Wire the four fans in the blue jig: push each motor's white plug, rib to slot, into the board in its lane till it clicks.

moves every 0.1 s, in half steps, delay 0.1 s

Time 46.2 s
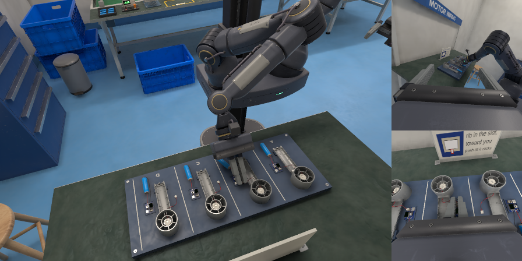C546 R521639330521569431404500471006e566559406 L633582406424507435435479573110e640522485

R498492500524500496500
R496490502529498486500
R491492507526498480500
R493496510520498479500
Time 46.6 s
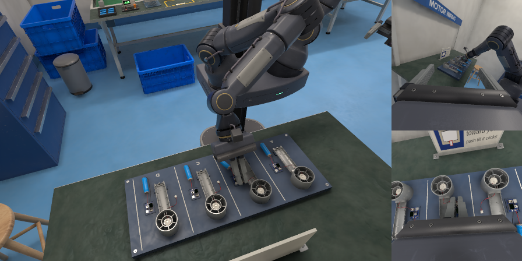C546 R521638329524579444405508471006e561554405 L633582406424507435435479573110e640522485

R497498508511500487500
Re494504494
hold
hold
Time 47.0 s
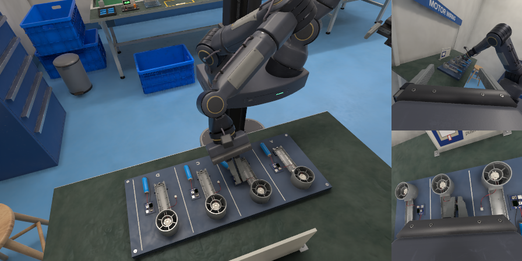C546 R520637331532581452406521472006e555552401 L633582406424507435435479573110e640522485

R498498502
hold
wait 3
R498502502494500496504
R498504502489502491500
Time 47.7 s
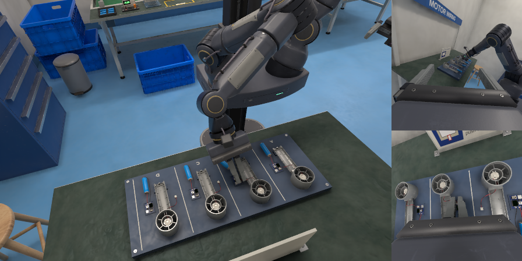C546 R520637331532581451406521472006e555552401 L633582406424507435435479573110e640522485

R498504502
R498504502
R498502500
hold
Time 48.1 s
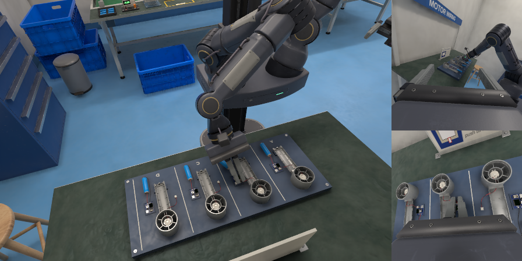C546 R520638331535577447407523472005e553552400 L633581406424507435435479573110e640522485

R496500500
R496500498498500500500
R498500500490502503500
R498500502481504507500
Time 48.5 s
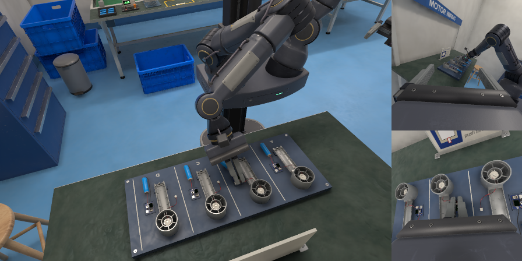C546 R520639330535577447407523472005e553552400 L633582406424507435435479573110e640522485

R500500504475504508500
R500500504469504508500
R500502504469502510500e534530507
R500500504473502510500
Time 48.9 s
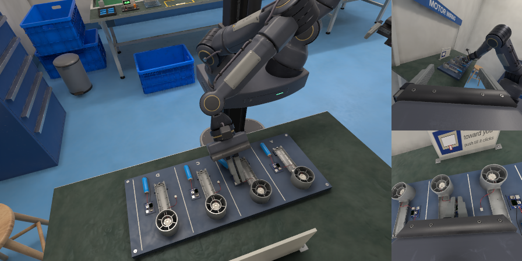C546 R520639331529568433405512471005e558554402 L633582406424507435435479573110e640522485

R500500504484502505500
hold
hold
hold
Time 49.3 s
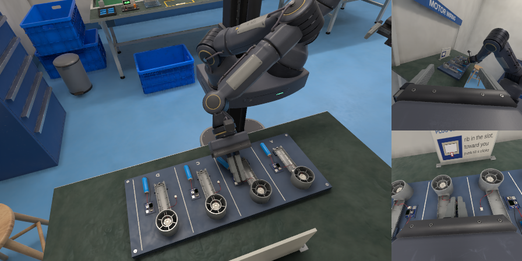C546 R520639331525560424404504471005e562558403 L633582406424507435435479573110e640522485

hold
R498500502500500500510
R498500502500500500508
hold
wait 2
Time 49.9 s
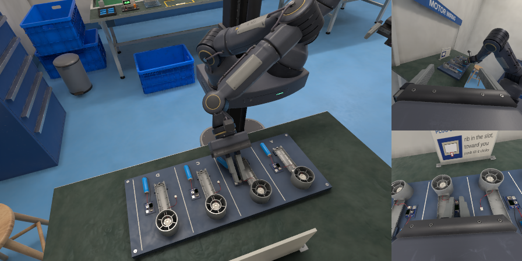C546 R520639331525560424404504471015e562558403 L633582406424507435435479573110e640522485

hold
R498498502504500502500
R498496506512498507500
R497494508515498509500
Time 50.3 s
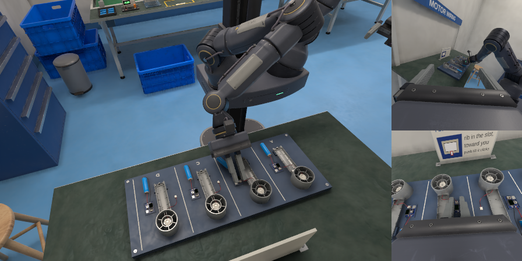C546 R520639332524564427404503471013e563557404 L633582405424507435435479573110e640522485

R497494508515500509500
R497496510521500510500
R495498514531500512500
R495498514533500513500
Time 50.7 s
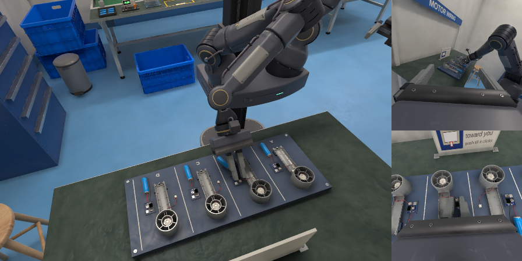C546 R519638334519577439404500471013e562552409 L633582406424507435435479573110e640522485

R495500510531500510500e502498504
R496500506529500508500e504510494
R498502506529500508500
R498502506529500510500
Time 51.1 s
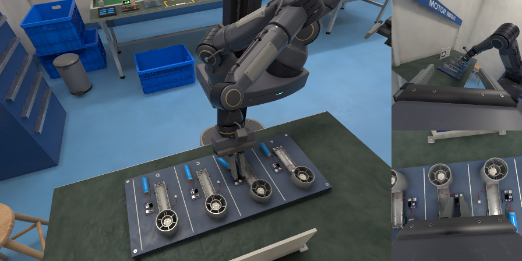C546 R519638335513590459404500471013e563552408 L633581405424507435435479573110e640522485

R496502506527500510500
R498502504529500508500
R498502502533500511500
R498502498537500513500e497542464
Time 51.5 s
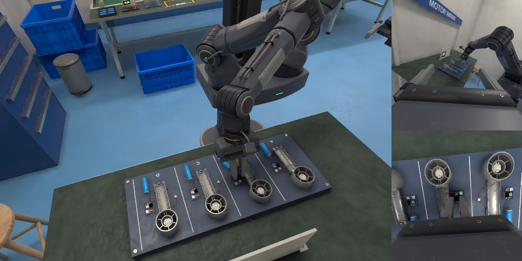C546 R519639336506598481404500471013e563557404 L633582406424507435435479573110e640522485

R500502494537500511500
R500502494529500508500
hold
R500498502
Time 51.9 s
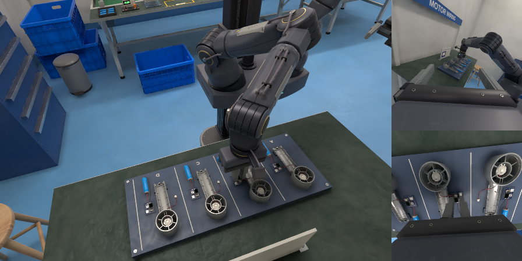C546 R519639334499600502404500471013e561563398 L633582405424507435435479573110e640522485

hold
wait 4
R498500502500500500494
hold
hold
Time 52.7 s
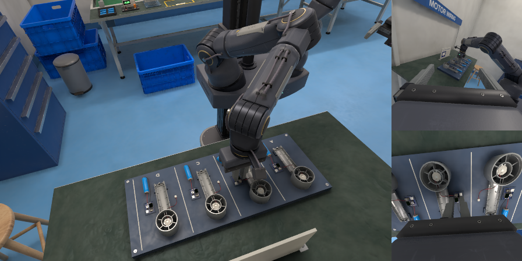C546 R519639335499600501404500471013e561563398 L633582406424507435435479573110e640522485

R500498500
hold
hold
R498500502
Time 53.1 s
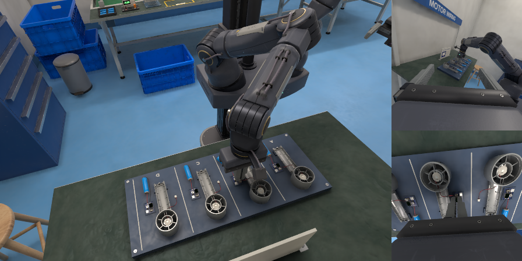C546 R519639335499600501404500471004e561564398 L633582406424507435435479573110e640522485

R498504502
R498512500
R498518500
R500524502
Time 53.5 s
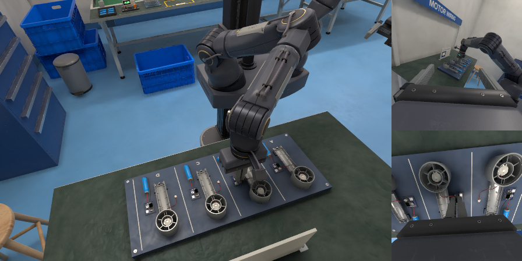C546 R519640335499600501404500471004e561564398 L633581406424507435435479573110e640522485

R500536502e505524490
R500540500
hold
R500534502
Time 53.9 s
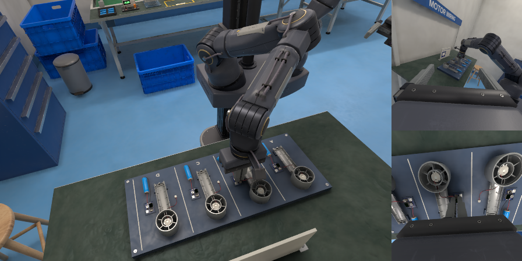C546 R519641335499600500404499471004e561565397 L633581406424507435435480573110e640522485

R500522502
R500512502
R500500500
R500496500
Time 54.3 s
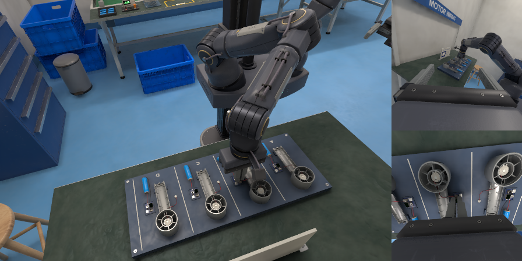C546 R519640335499600501404500471004e561564398 L633582406424507435435479573110e640522485

R500496502
hold
hold
hold
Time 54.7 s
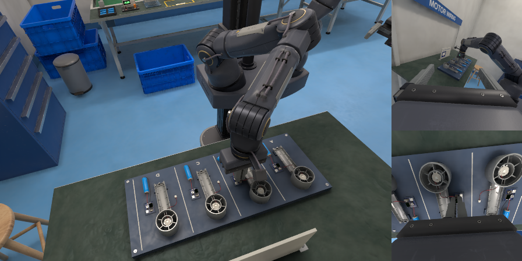C546 R519640334499600501404500471004e561564398 L633581405424507435435479573110e640522485

R496494504500500500510
R493492508
R484492503502500500500
R472492496504500500500e483506481
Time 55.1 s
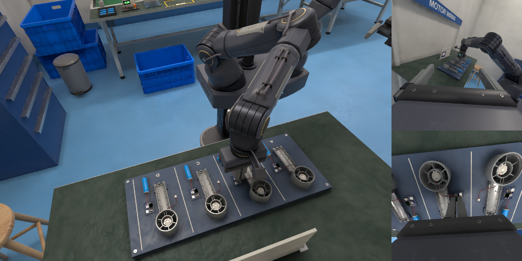C546 R518639335499600502404500471004e560563398 L633581406424507435435479573110e640522485

R453496484506500500500e471514466
R442500475508500503500
R448504476506500502500
R467506485504500500500
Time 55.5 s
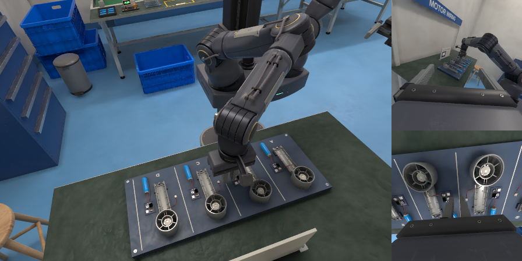C546 R510638332498600506404500471014e554565392 L633581406424507435435479573110e640522485

R485504493502500500500
hold
hold
hold
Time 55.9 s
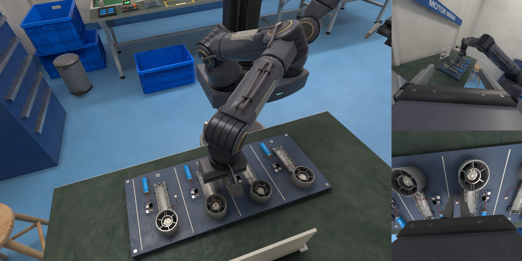C546 R505639330498600508404500471014e550567388 L633581406424507435435479573110e640522485

hold
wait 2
R498508504
R498518506
R498516504
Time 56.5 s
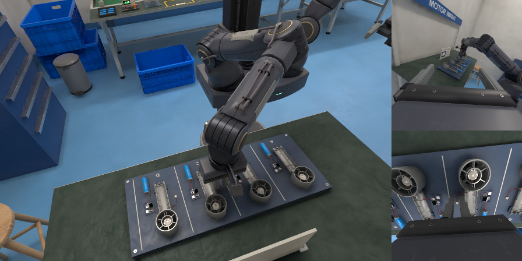C546 R505641330498600508404500471014e551567388 L633581406424507435435479573110e640522485

R498508502
hold
hold
R498500502500502500497
R498500502500502500496
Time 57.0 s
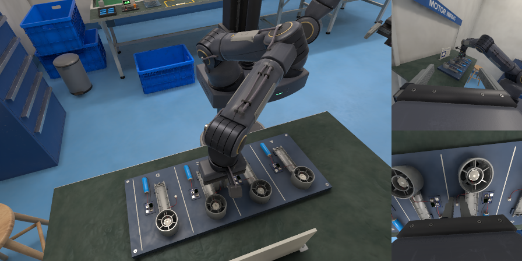C546 R505642330498600508404500471014e551567388 L633581406424507435435479573110e640522485

hold
hold
R500500502500500500497
hold
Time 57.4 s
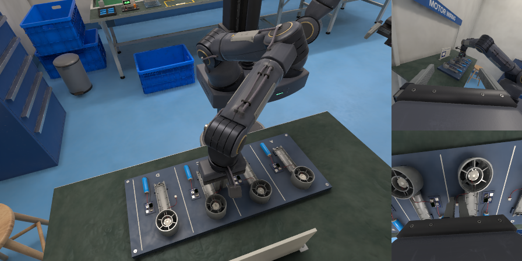C546 R505642330498600508404500472006e551567388 L633582406424507435435479573110e640522485

hold
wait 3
R498494502494498498500
R498488504488498495500e507486511
R496484502479500492500e511476519
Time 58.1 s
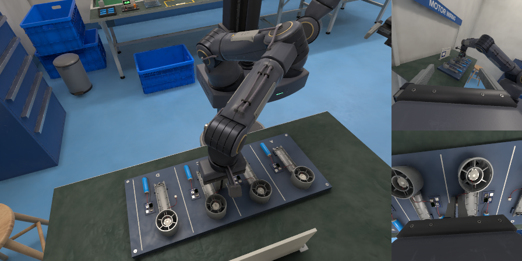C546 R505642330498600506404500471006e551567388 L633582405424507435435479573110e640522485

R492484499469500490500e506464525
R486488501465500489500
R484490503465500489500
R484492503463500489500
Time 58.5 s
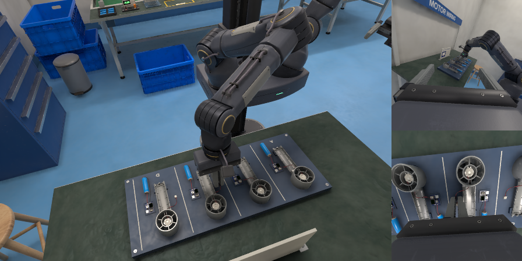C546 R503639330506598482404500471006e552557395 L633582406424507435435479573110e640522485

R484492503463500489500e483458519
R484494503465500489500e477464512
R484494503465500489500e469466508
R484494501465500487500e462470501
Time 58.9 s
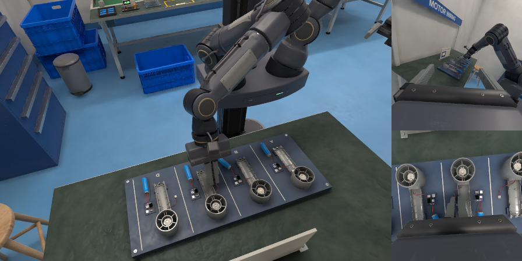C546 R500638331513589456404500471006e546548398 L633581406424507435435479573110e640522485

R482496499465500487500
R482498499467500489500
R480496496465500489500
R473496486465500489500
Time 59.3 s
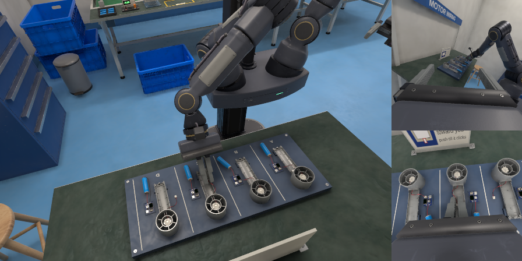C546 R497637330520575437404501471006e539545397 L633581406424507435435479573110e640522485

R464496473467500489500
R471496466480500494500
R479498462492500499500
R492498467496500500500
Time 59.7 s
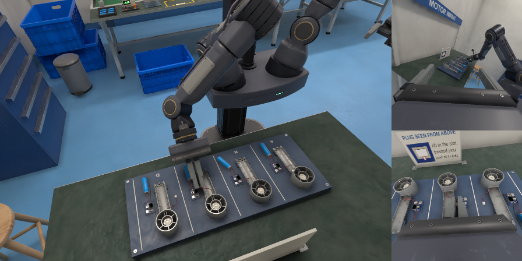C546 R490637325524558422404500471006e530549389 L632581405424507435435479573110e640522485

R498500478496500498500
R501500488
R500502496498500500500
hold
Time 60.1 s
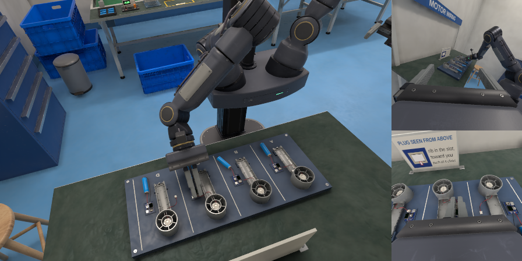C546 R489637320524556421404500471006e528551387 L633581405424507435435479573110e640522485

hold
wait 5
R500504500
R502510498
hold
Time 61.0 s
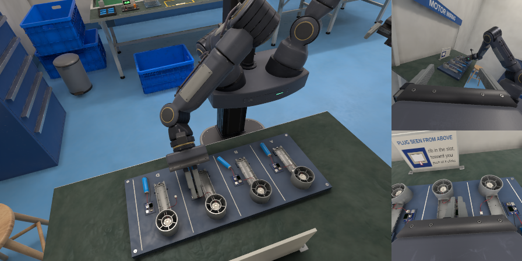C546 R490638319524555420404500471006e528552387 L633581406424507435435479573110e640522485

R500502502
R498498506
R498498506502500500500
R498500506510500503500
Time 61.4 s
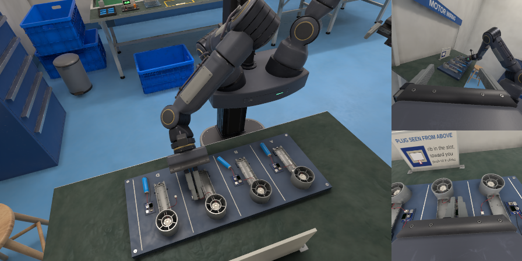C546 R490639319524555420404500471006e528552386 L633581405424507435435479573110e640522485

R500498504516500505500
R500498504522500506500e517492511
R500500502523500508500
R500500500521500508500
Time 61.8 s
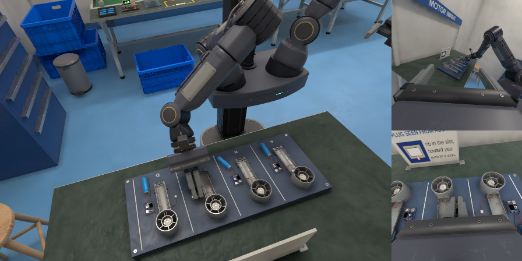C546 R490639320523564427404501471006e531550388 L633581405424507435435479573110e640522485

R500496500520500504500
R498492500524500496500
R496490502529498486500
R493492508526498480500
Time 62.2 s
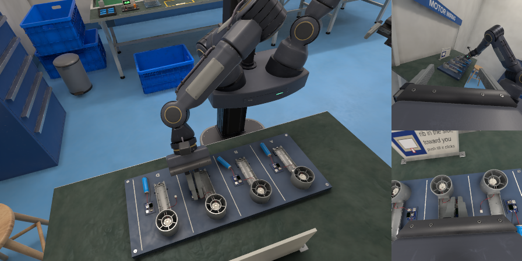C546 R490638320521577439404504471006e532549389 L633582406424507435435479573110e640522485

R495496510518498479500
R497498508509500487500
R498500504504500494500
hold
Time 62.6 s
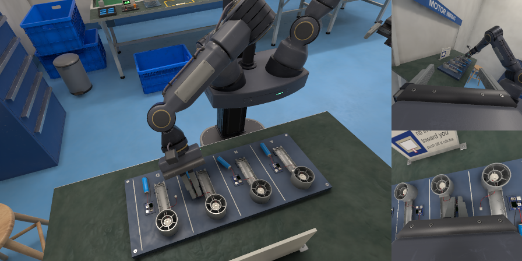C546 R489637321532581451406520472006e525550387 L632581405424507435435479573110e640522485

R500498502
hold
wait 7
R502500502
hold
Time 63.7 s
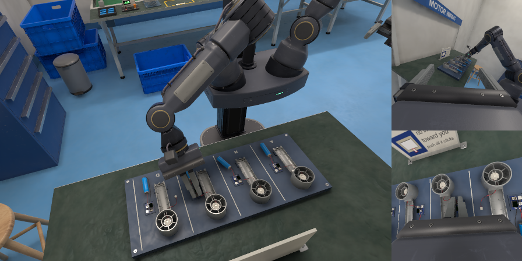C546 R489637321533581452406521472006e525550387 L632581405424507435435479573110e640522485

R500498502
hold
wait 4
R498502502490502495497e494502498
R498504502485504489500
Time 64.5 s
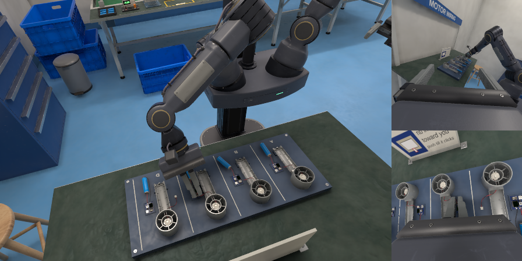C546 R489637321533581451407521471006e525550387 L633581405424507435435479573110e640522485

R496504504489504491500
R498502502496502496504
hold
R500500500
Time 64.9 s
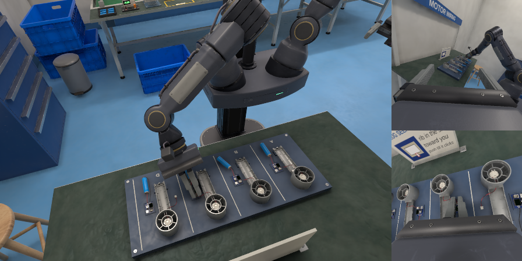C546 R489638321536575445407524472005e522550387 L633581405424507435435479573110e640522485

R498500498
R498500498498500502500
R498500502490502503500
R498498504481504507500
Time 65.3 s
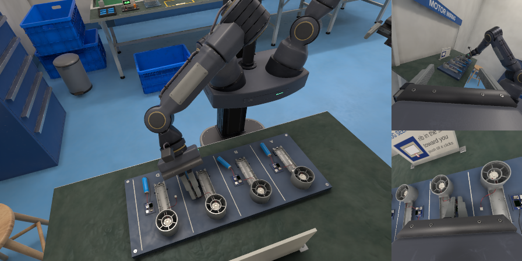C546 R489639321535575444407523472005e522550386 L632581405424507435435479573110e640522485

R500498504473504508500
R502500504469502510500
R502500504471502510500
R502500504473502508500
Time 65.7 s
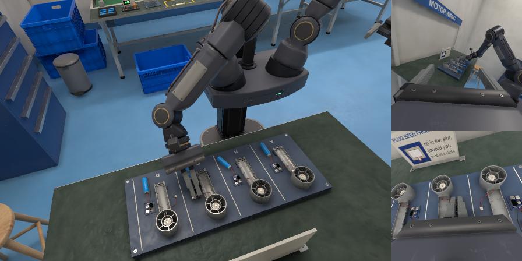C546 R489639321529564429405511471005e523548388 L633581406424507435435479573110e640522485

R500500504484502505500
hold
hold
R500500502500500500510
R500500502500500500508
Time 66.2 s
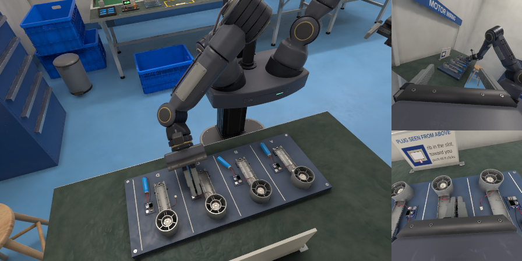C546 R489639322526558423404505471005e524549387 L633581405424507435435479573110e640522485

hold
hold
hold
R498496506506500506500
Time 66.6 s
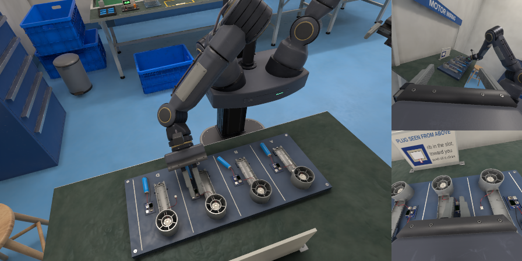C546 R489639322526558423404505471013e524549387 L633582405424507435435479573110e640522485

R497496508513500511500e523492512
R497494510517500511500e527492514
R497496510519498511500
R497498512525498512500
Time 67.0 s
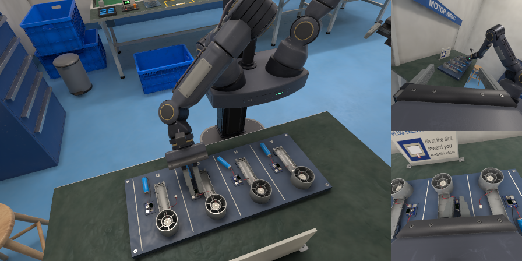C546 R489638323523566428404502471013e528547390 L633581405424507435435479573110e640522485

R497498514531500510500
R497498512533500511500
R495500508533500511500
R496502506531500510500e531526492
